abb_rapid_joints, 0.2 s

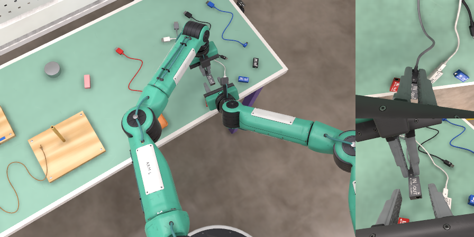R joints 86 -11 -114 67 -149 45 79, 705 257 924, 73 39 -56, 56 -82 16, 44. L joints 73 31 -70 50 90 -90 49, 753 292 916, -11 -29 -95, 55 -81 19, 10. Torso joints 667. Camera 87 295 2162, 34 4 -94, 22 -97 4
T_ROB_R: MoveAbsJ [85.7,-11.2,-114.4,66.9,-149.2,44.8,78.5], vmax, fine, tool0;
T_ROB_R: g_MoveTo 44.0;
T_ROB_L: MoveAbsJ [73.2,30.7,-70.0,49.5,89.9,-90.3,49.1], vmax, fine, tool0;
T_ROB_L: g_MoveTo 9.8;
Set_torso [666.5];

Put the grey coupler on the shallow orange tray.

T_ROB_R: MoveAbsJ [87.4,-9.4,-113.4,71.9,-149.2,47.7,79.4], vmax, fine, tool0;
T_ROB_L: MoveAbsJ [72.5,34.6,-70.2,55.8,89.6,-91.8,47.7], vmax, fine, tool0;
T_ROB_L: g_MoveTo 0.0;
